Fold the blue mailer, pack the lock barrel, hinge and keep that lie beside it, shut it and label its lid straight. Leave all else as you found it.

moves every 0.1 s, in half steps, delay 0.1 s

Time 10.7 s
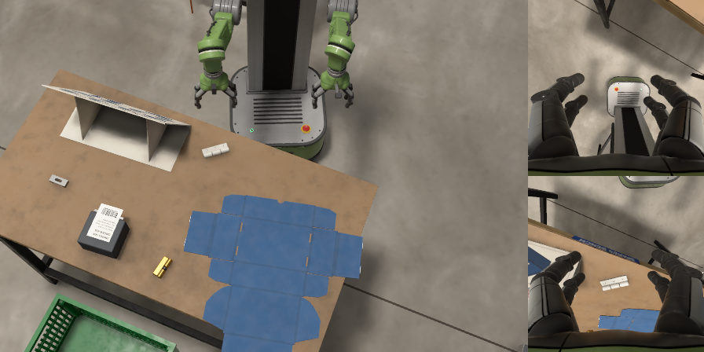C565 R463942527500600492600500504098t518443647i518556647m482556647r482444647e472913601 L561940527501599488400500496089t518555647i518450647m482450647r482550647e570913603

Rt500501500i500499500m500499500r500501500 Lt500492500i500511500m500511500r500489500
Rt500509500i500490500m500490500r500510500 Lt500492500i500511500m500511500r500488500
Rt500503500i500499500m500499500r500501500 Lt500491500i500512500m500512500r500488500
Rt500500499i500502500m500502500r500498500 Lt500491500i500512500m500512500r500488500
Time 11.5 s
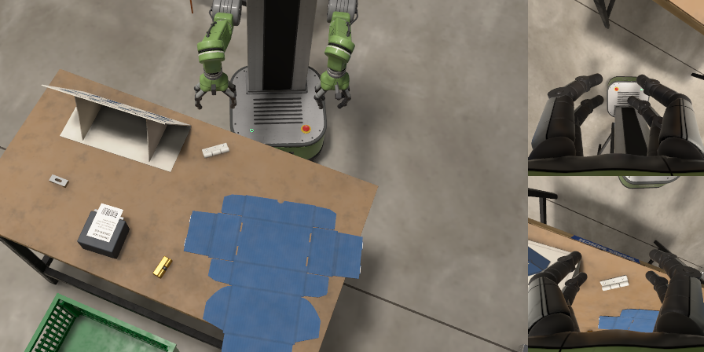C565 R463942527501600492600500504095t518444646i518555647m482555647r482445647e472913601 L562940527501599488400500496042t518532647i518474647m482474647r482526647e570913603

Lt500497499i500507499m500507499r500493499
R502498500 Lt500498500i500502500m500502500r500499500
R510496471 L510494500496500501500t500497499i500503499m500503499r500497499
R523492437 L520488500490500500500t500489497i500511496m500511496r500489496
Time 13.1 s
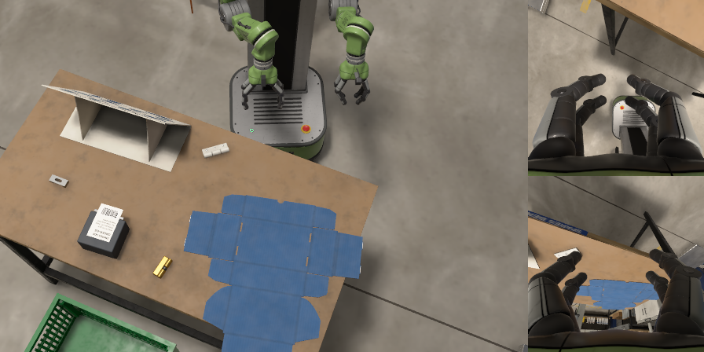C565 R503932521501594466600500504096t518444646i518555647m482555647r482445647e479917600 L577932526502593464400500496029t518523647i518478646m482478646r482523647e573918611

hold
hold
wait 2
L499498504
R499498504 L499498504
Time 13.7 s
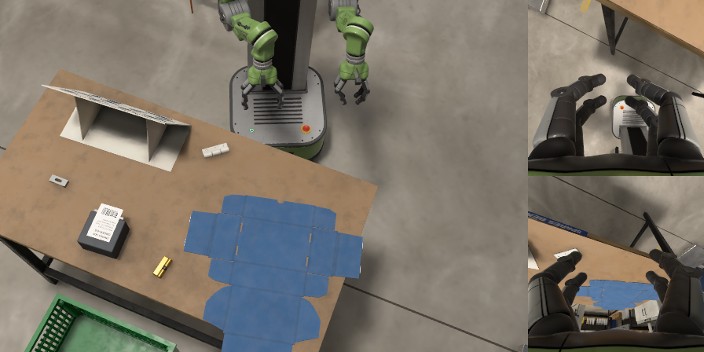C565 R503932521501594466600500504096t518444646i518555647m482555647r482445647e479917600 L576932526501593464400500496029t518523647i518478646m482478646r482523647e573918611

L499498504
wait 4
R500498502498500502500
R500496502497502504500
R497494504497504505500
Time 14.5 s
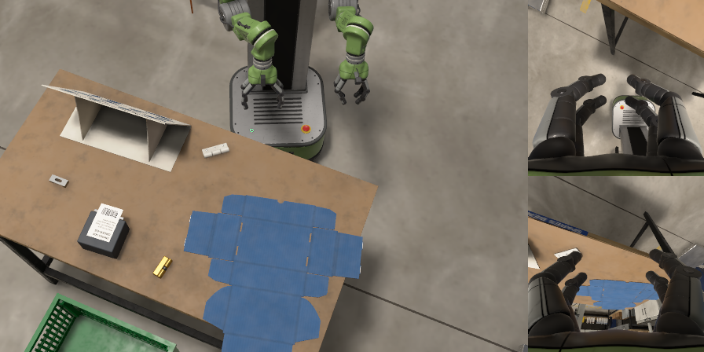C565 R503932521500594465600501503096t518444646i518555647m482555647r482445647e479917601 L576932526501593465400500496029t518523647i518478646m482478646r482523647e573918611

R495492505496506507500
R495490505494508509500
R495488505491510513500
R493484505491510516500e505500505
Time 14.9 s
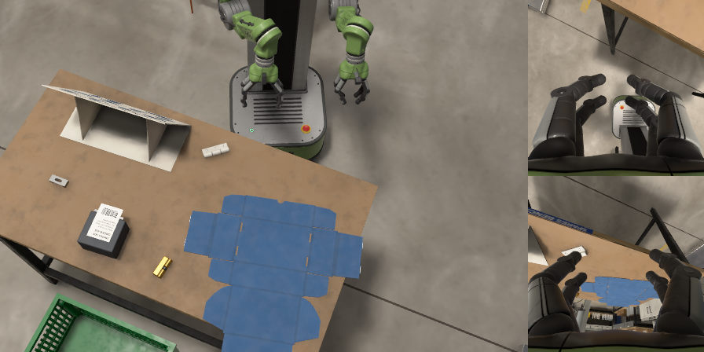C565 R501930521492592462600508498096t518444646i518555647m482555647r482445647e479917602 L576932526501593465400500496029t518523647i518478646m482478646r482523647e573918611

R489482506488508520500e505502505
R485478505485506523500e504502511
R477472501479502534500e501504516
R468464498476492548500e498512518 Le500498500
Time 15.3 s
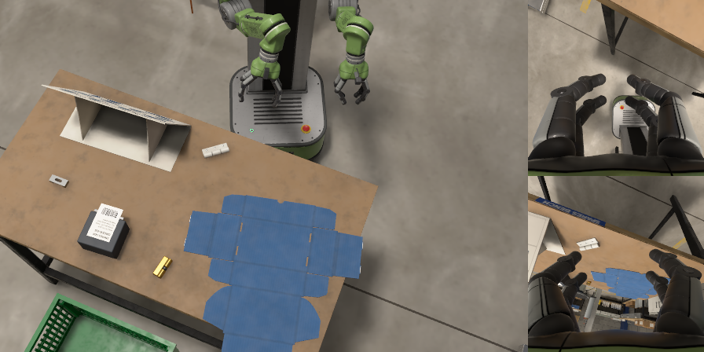C565 R498925521475584453597524492096t518444646i518555647m482555647r482445647e480917604 L576932526501593465400500496029t518523647i518478646m482478646r482523647e573918611

R465460493476480558500
R467460489481470563500
R475460485484464566500
R483460482486462567500
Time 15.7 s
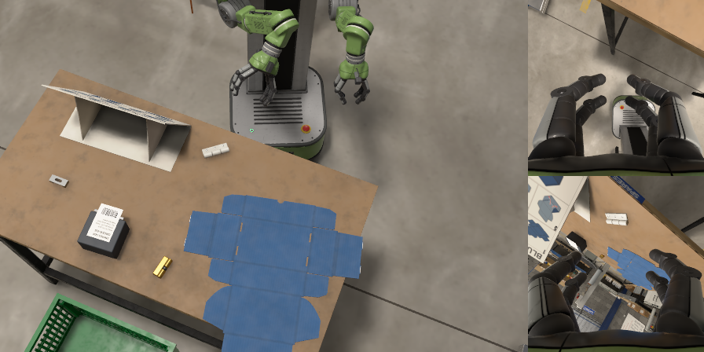C565 R491917518454560435578562503096t518444646i518555647m482555647r482445647e478921608 L576932526501593465400500496029t518523647i518478646m482478646r482523647e573918611

R493460482488460569500
R504458482489458573500
R512456482490458580500
R522456484491458584500
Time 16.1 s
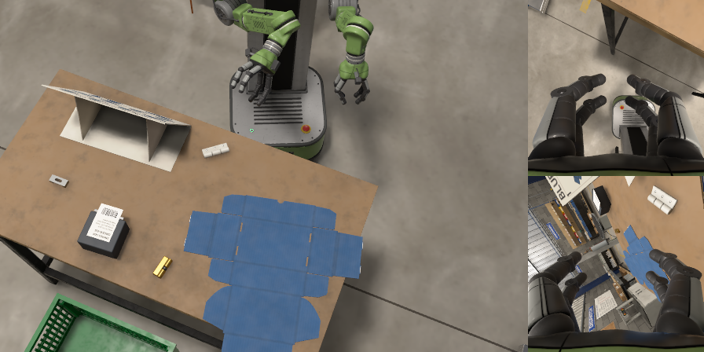C565 R491907513453530417535593514096t518444646i518556647m482555647r482445647e473924614 L576932526501593465400500496029t518523647i518478646m482478646r482523647e573918611

R532458484491458592500
R542462486494458601500
R548472487496464609500
R552486486498468620500
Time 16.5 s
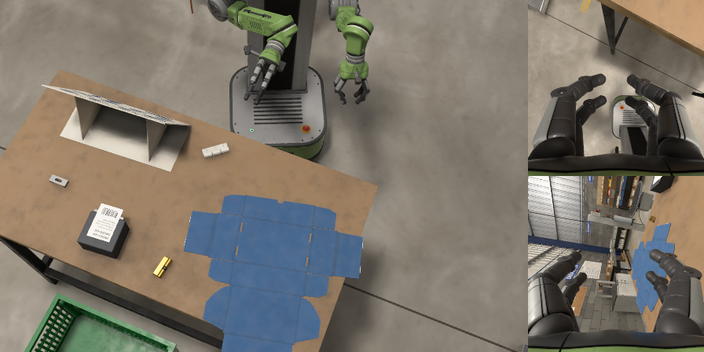C565 R499898510468498405463592510096t518444646i518556647m482555647r482444647e467925620 L576932526501593464400500496029t518523647i518478646m482478646r482523647e573918611

R558504485498472632500
R560526486498478640500
R562550486496482648500
R560572486496482650500
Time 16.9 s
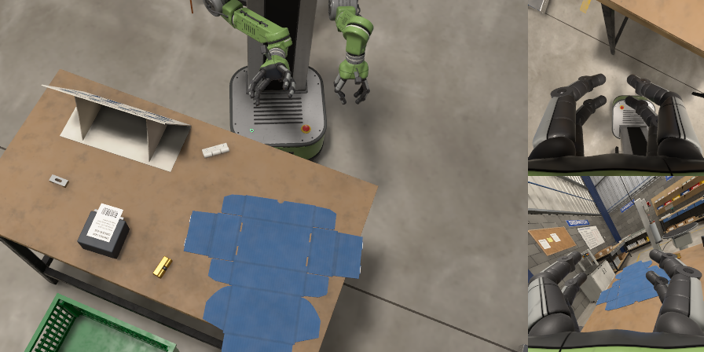C565 R513902507497478402402520498096t518444646i518556647m482556647r482444647e463924625 L576932526501593464400500496029t518523647i518478646m482478646r482523647e573918611

R557586489493482645500
R552588494489480636500
R545582499483476623500
R536568501481472602500
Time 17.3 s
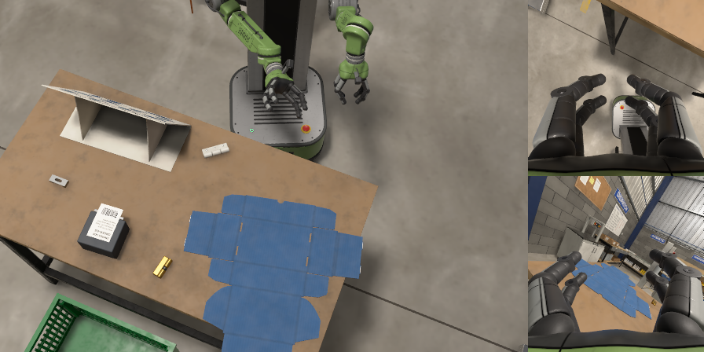C565 R525918505530483406429431489096t518444646i518556647m482556647r482444647e464924628 L576932526501593464400500496029t518523647i518478646m482478646r482523647e573918611

R528548502482468580500
R520526500485466556500
R513506498488464538500
R509492498493462523500
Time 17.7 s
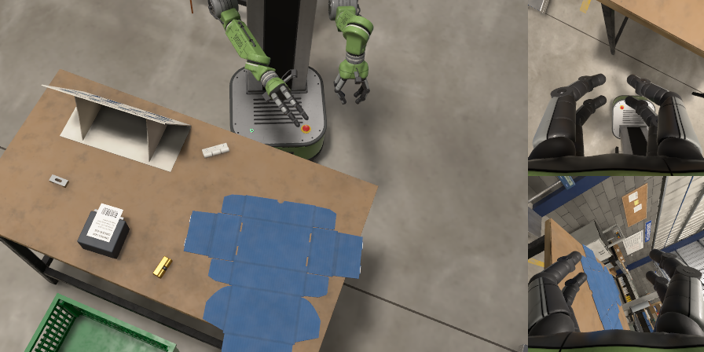C565 R530926506556491417467406488096t518444646i518556647m482556647r482444647e468941629 L576932526501593464400500496029t518523647i518478646m482478646r482523647e573918611

R502486500500462510500
R498488508507464506500
R499494516509464506500
R506502522510462512500
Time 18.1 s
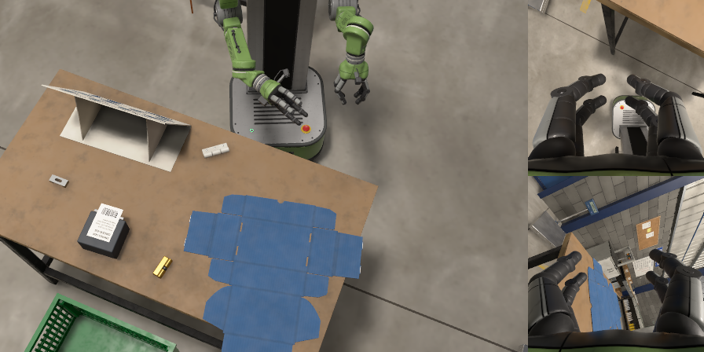C565 R532925508575497434478405478096t518444646i518556647m482556647r482444647e472943623 L576932526501593464400500496029t518523647i518478646m482478646r482523647e573918611

R512510529510460522500
R518518534507462534500
R519528538503462544500
R518534542502462551500
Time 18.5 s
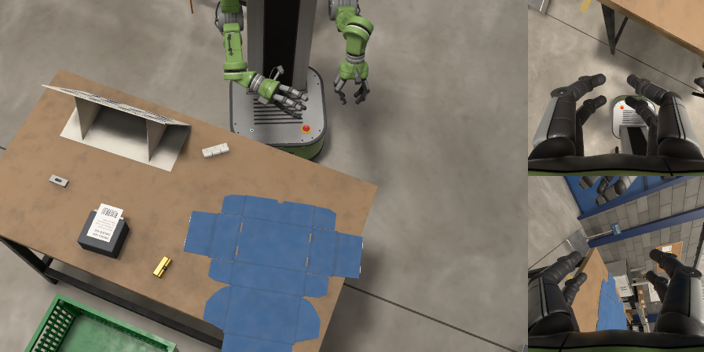C565 R535929515588518457506404471096t518444646i518556647m482556647r482444647e473943615 L576932526501593464400500496029t518523647i518478646m482478646r482523647e573918611

R510538541498464559500
R499538536495468562500
R486536528491470564500
R475528521491474565500
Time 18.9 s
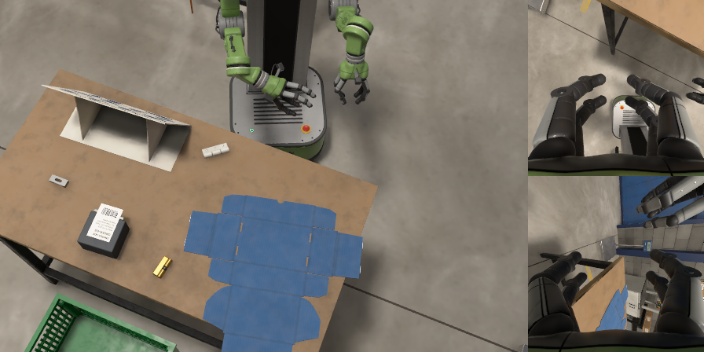C565 R535939523581553475550415481096t518444646i518556647m482556647r482444647e475940607 L576932526501593464400500496029t518523647i518478646m482478646r482523647e573918611

R465520513489478565500
R458510508490482561500
R453502503490486557500
R447494497489490553500
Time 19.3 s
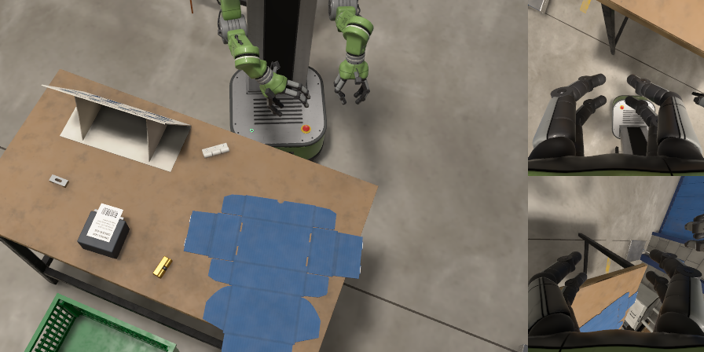C565 R526943525555581478582444496096t518444646i518556647m482556647r482444647e477936599 L576932526501593464400500496029t518523647i518478646m482478646r482523647e573918611

R446486495490492549500
R448480494490496547500
R451474492490498541500
R455472493490500537500
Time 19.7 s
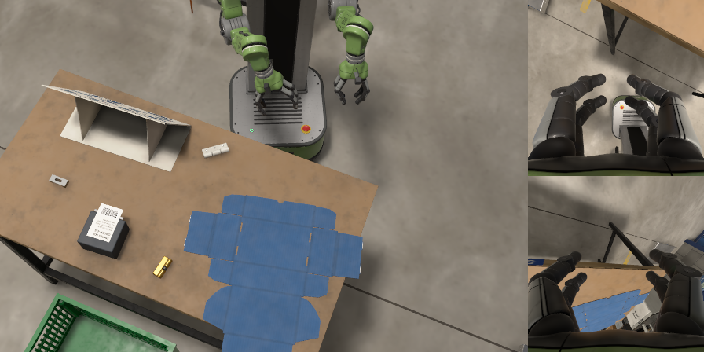C565 R514940523527592473596473503096t518444646i518556647m482556647r482444647e479931596 L576932526501593464400500496029t518523647i518478646m482478646r482523647e573918611

R458472496491500533500
R462472496492500527500
R468474496493500523500
R474478497496502520500
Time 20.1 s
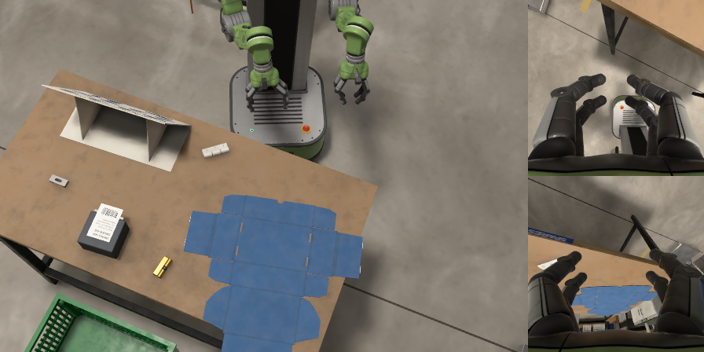C565 R506934521509594468600492504096t518444646i518556647m482556647r482444647e480925596 L576932526501593464400500496029t518523647i518478646m482478646r482523647e573918611

R482484498497502514500
R487488502496502509500
R494492501
R498496502
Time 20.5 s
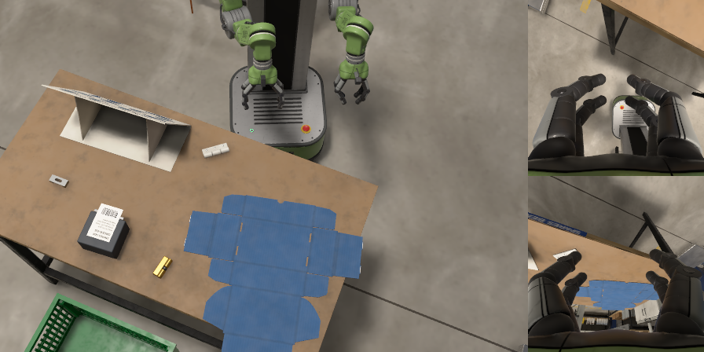C565 R503932521501594466600500503096t518444646i518556647m482556647r482444647e480923597 L576932526501593464400500496029t518523647i518478646m482478646r482523647e573918611

hold
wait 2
L502498502
L506500499499496496500
L513502498498494491500
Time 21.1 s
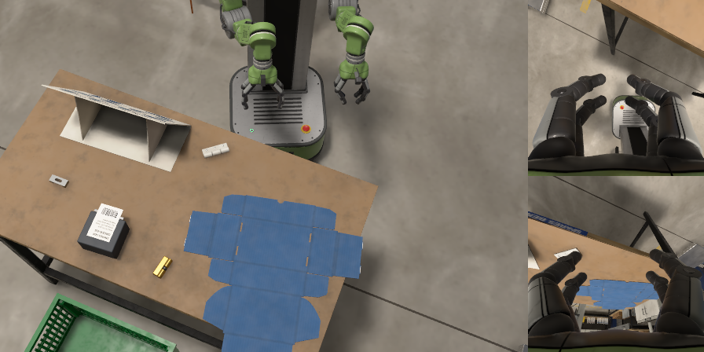C565 R503932521501594466600500503096t518444646i518556647m482556647r482444647e480923597 L577932526503593464400501495029t518523647i518478646m482478646r482523647e573918611

L519502496496490489500
L526502493495488485500
L533502490492486480500e498504508
L537498489488484477500e498504512
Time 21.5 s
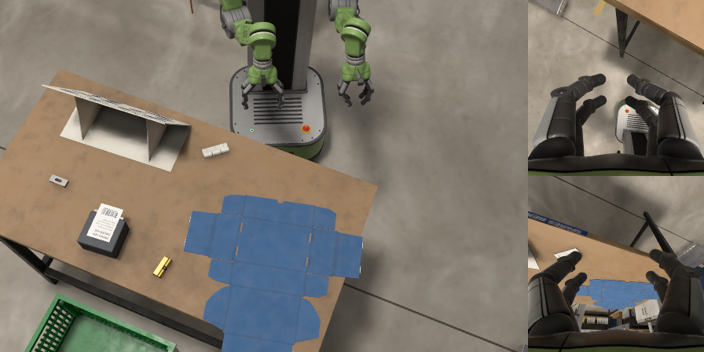C565 R503932521501594466600500503096t518444646i518556647m482556647r482444647e480923597 L583933524515591462401511487029t518523647i518478646m482478646r482523647e572919611

L541494488485482474500e498508512
L544488484482480470500e498510512
L546482483478480467500e498510510
L545472479475482464500e500510510
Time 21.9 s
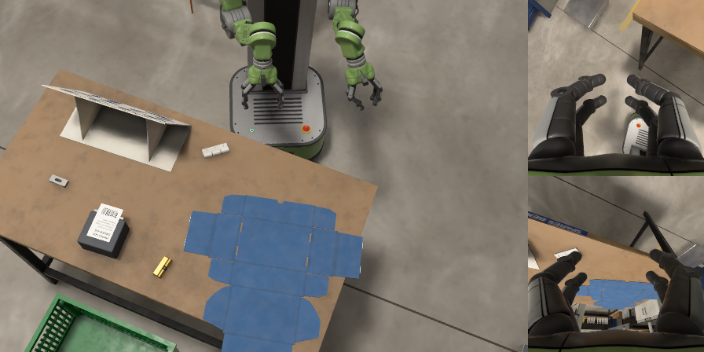C565 R503932521501594466600500503096t518444646i518556647m482556647r482444647e480923597 L592930521538581455408528472029t518523647i518478646m482478646r482523647e572921614

L541462478469482461500e500512512
L536450475463484460500
L528440473457488461500e503514517
L516430471453494460500e502510519
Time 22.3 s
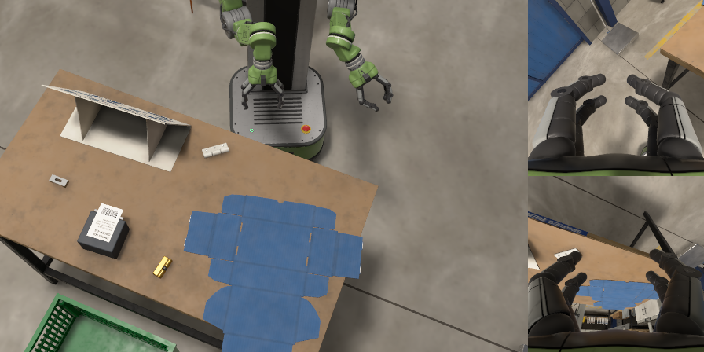C565 R503932521501594466600500503096t518444646i518556647m482556647r482444647e480923597 L601920515563555445422542454029t518523647i518478646m482478646r482523647e572923616

L500426469451500459500
L480422467449508461500e504514519
L458418465446518463500e506510522
L435420466446528465500
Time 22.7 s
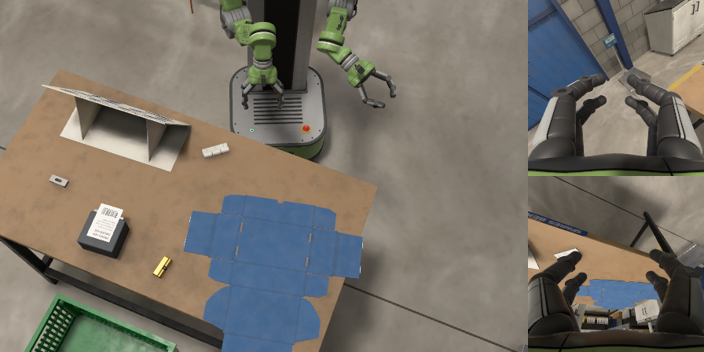C565 R503932521501594466600500503096t518444646i518556647m482556647r482444647e480923597 L598903507569514429432543442029t518523647i518478646m482478646r482523647e573925619

L414426472446536466500e509512524
L402434478449544471500e511506527
L403452486456550475500e512504533
L417472495466552479500e510504539
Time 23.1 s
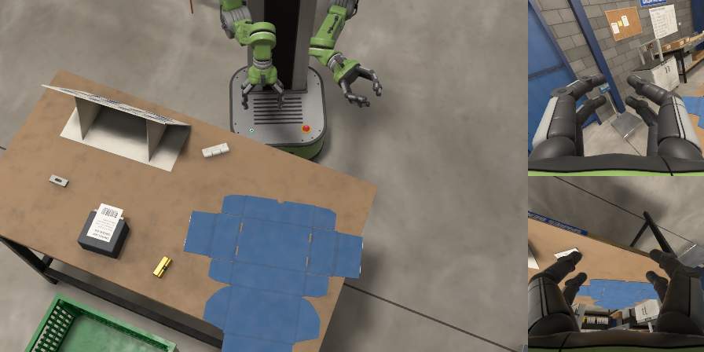C565 R503932521501594466600500503096t518444646i518556647m482556647r482444647e480923597 L579889501546475415424539447029t518523647i518478646m482478646r482523647e575927624

L438498502477550485500e509500547
L460524506490550490500e506494552
L472550509505548495500e499492555
L475576511520548500500e493490556
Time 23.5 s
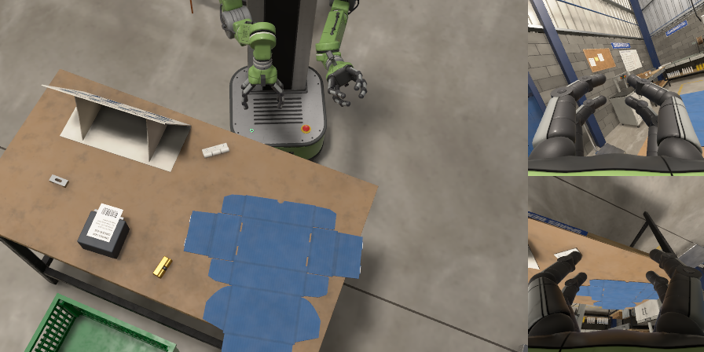C565 R503932521501594466600500503096t518444646i518556647m482556647r482444647e480923597 L568892501513466407413541473029t518523647i518478646m482478646r482523647e576926634

L476598516532544504500e487490553
L472608517540542502500e483490542
L460604514543538490500
L450590506541538470500
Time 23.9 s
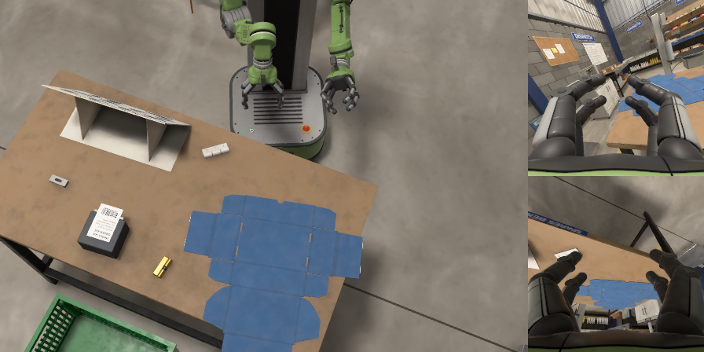C565 R503932521501594466600500503096t518444646i518556647m482556647r482444647e480923597 L561914504485491402410543510029t518523647i518478646m482478646r482523647e573923642

L435560497528542451500
L430540492515546436500
L432532492508548428500e497516444
L444526497503550427500
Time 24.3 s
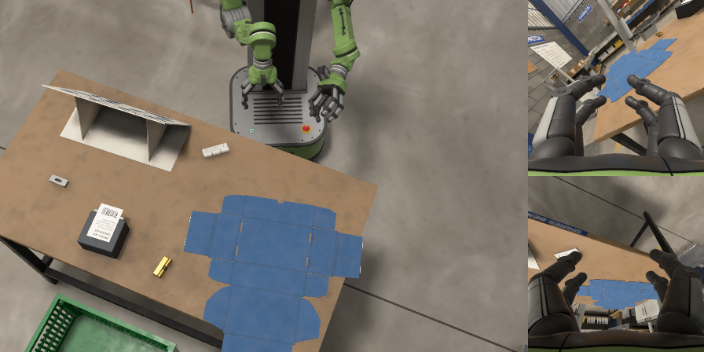C565 R503932521501594466600500503096t518444646i518556647m482556647r482444647e480923597 L547925503458517411442571540029t518523647i518478646m482478646r482523647e572925635

L459526502503548427500
L472526507501548427500
L488526510500548429500e500498439
L502524513500546431500e500498441
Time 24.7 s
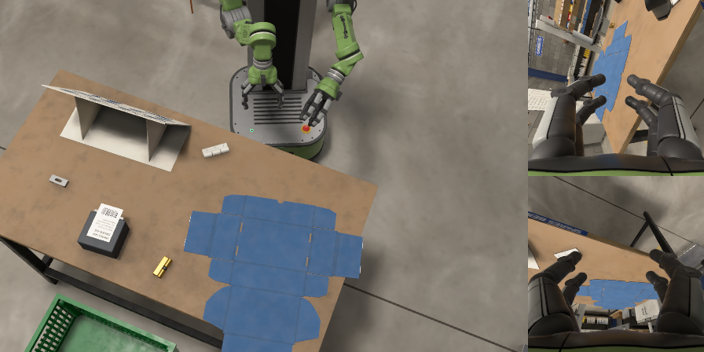C565 R503932521501594466600500503096t518444646i518556647m482556647r482444647e480923597 L540932504446543428499586551029t518523647i518477646m482478646r482523647e572925624

L513522515501544433500e501496445
L523520515503542437500e501492447
L534516515502540439500e502492449
L542510515502536441500e501490455
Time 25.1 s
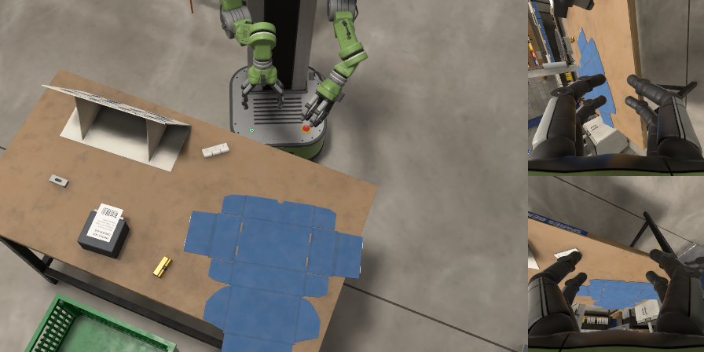C565 R503932521501594466600500503096t518444646i518556647m482556647r482444647e480923597 L545937507451567444551574544029t518523647i518477646m482478646r482523647e572925613

L548506514503534444500e501488457
L553500511503532445500e500486459
L555496509504530450500e500488461
L553492509505528454500e501488465
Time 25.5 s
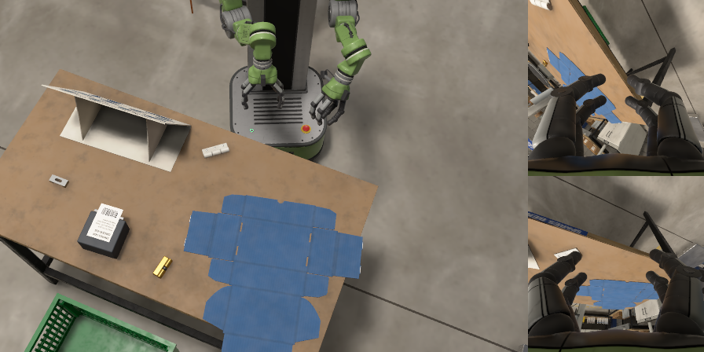C565 R503932521501594466600500503096t518444646i518556647m482556647r482444647e480923597 L556938509468583454583547529029t518523647i518478646m482478646r482523647e573922606

L553488509504526458500e500488467
L551486508506522460500e500488471
L547484508505520464500e499490473
L542484506504518468500e500490478
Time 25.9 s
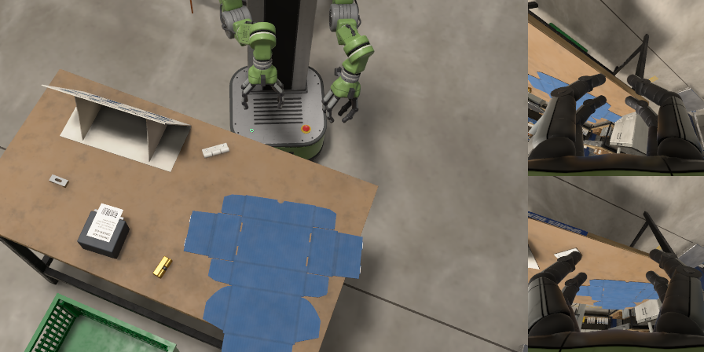C565 R503932521501594466600500503096t518444646i518556647m482556647r482444647e480923597 L567936511486591462596522515029t518523647i518478646m482478646r482523647e573920600

L538484506504514472500e500492480
L534484505504512478500e499492484
L527486506504510482500e501494486
L522490504503508486500
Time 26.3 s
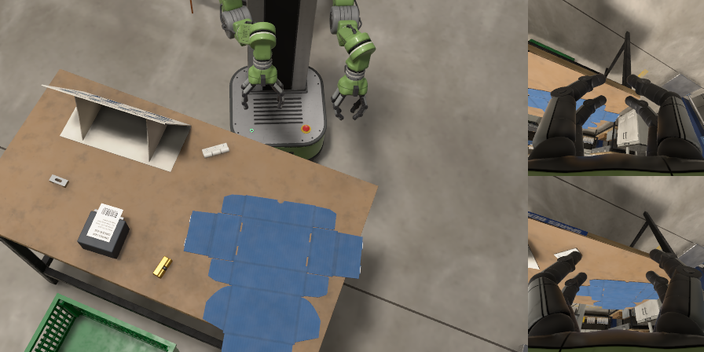C565 R503932521501594466600500503096t518444646i518556647m482556647r482444647e480923597 L575933512497594465600505506029t518523647i518478646m482478646r482523647e573919597

L514492503502504488500
L508494502
hold
hold
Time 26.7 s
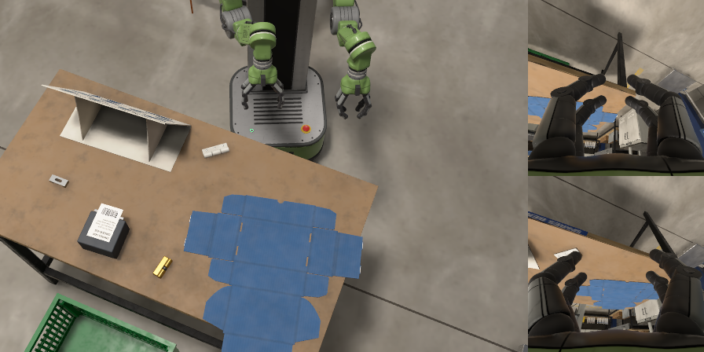C565 R503932521501594466600500503096t518444646i518556647m482556647r482444647e480923597 L577932512501594466600500504029t518523647i518478646m482478646r482523647e573918596

hold
B502500499
B507502498
B515503495
B524505493
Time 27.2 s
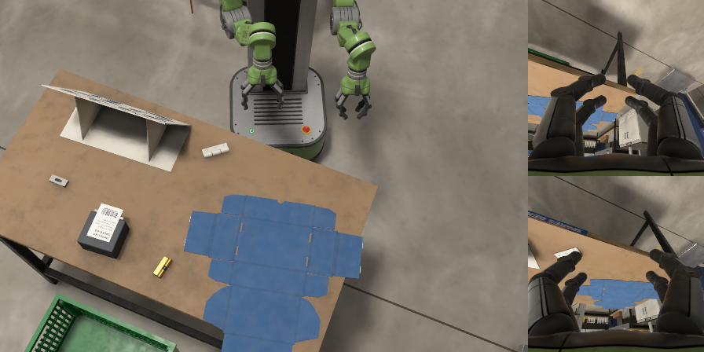C565 R503932519501594465600500503096t518444646i518556647m482556647r482444647e481923594 L577931510501594466600500504029t518523647i518478646m482478646r482523647e574918593

B532506490
B540508488
B546509486
L500500498 B551510485
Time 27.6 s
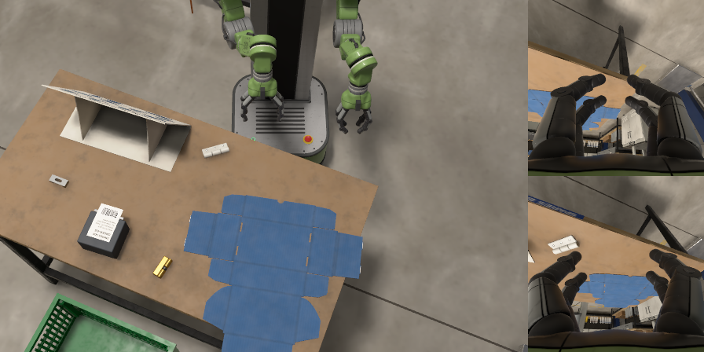C565 R502932504500594466600500499096t518444646i518556647m482556647r482444647e483923580 L576932492500594466600500500029t518523647i518478646m482478646r482523647e576918576

B555511483
B559512482
B561512481
B562512481
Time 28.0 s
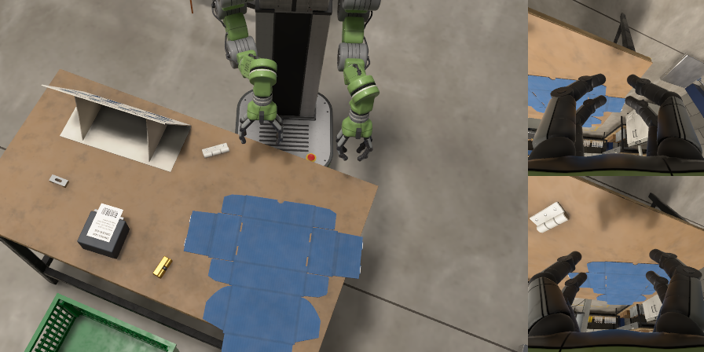C565 R501932481498594466600500494096t518444646i518556647m482556647r482444647e486923559 L574932466498594466600500495029t518523647i518478646m482478646r482523647e578918549

B562512481
B560512482
B558511483
B554510484
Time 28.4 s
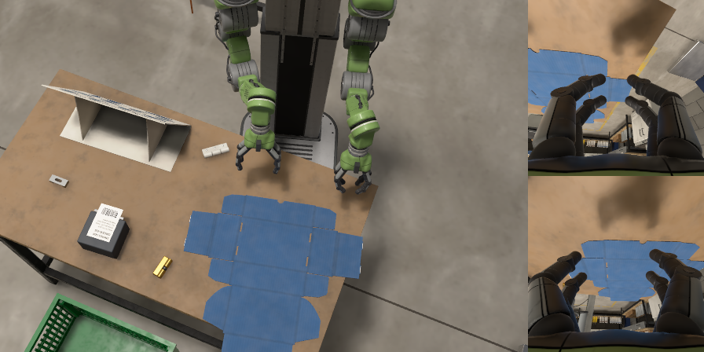C565 R499932457496594466599500489096t518444646i518556647m482556647r482444647e487923536 L571932438496594467600500490029t518523647i518478646m482478646r482523647e579918522

B549509485
B542509487
B536508489
B528506491
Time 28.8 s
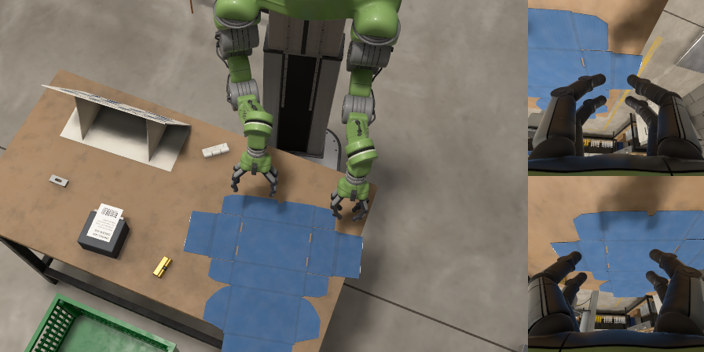C565 R496932440495594466599500485096t518444646i518556647m482556647r482444647e488923520 L567932419495594467599500486029t518523647i518478646m482478646r482523647e579918502

B520504493
B512502496
hold
hold
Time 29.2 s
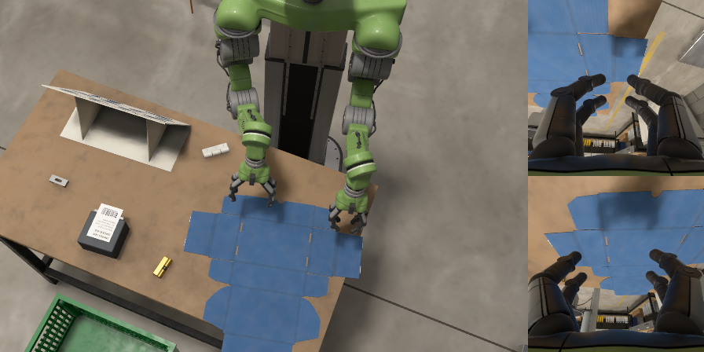C565 R495932435495594466599500484096t518444646i518556647m482556647r482444647e487923514 L566932412495594467599500485029t518523647i518478646m482478646r482523647e578918496

hold
hold
hold
hold
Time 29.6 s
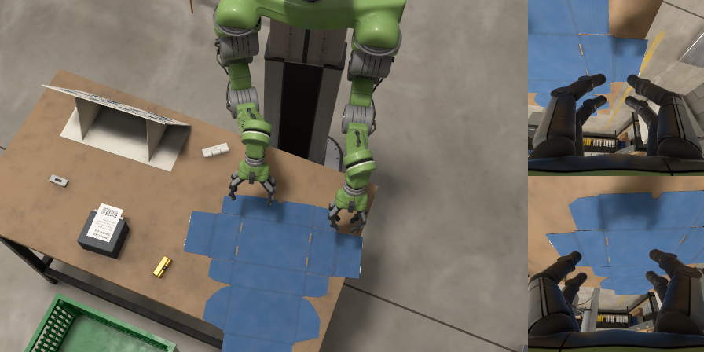C565 R495932436495594466599500484096t518444646i518556647m482556647r482444647e487923514 L566932413495594467599500485029t518523647i518478646m482478646r482523647e578918495

hold
hold
hold
R504520462504500501500 L487504516499514494500
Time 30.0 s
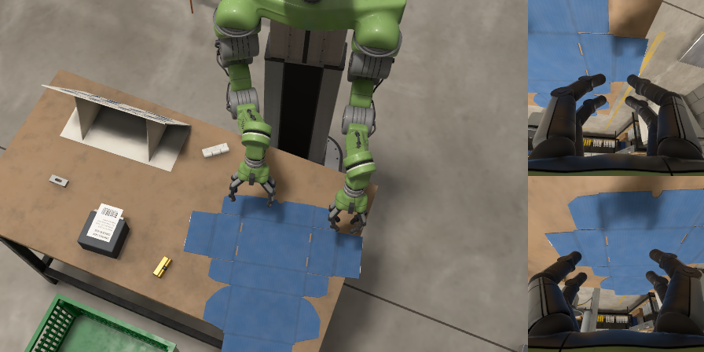C565 R495932435495594466599500484096t518444646i518556647m482556647r482444647e487923514 L566932413495594467599500485029t518523647i518478646m482478646r482523647e578918496

R508544420510500500500e510494433 L474510527500528490500e498500522
R509556396513500498500e510484418 L469514530501534486500e498496530
R507554397510500500500 L469512530501536486500e499498526
R508556400510500500500 L469512534501536486500e497502526
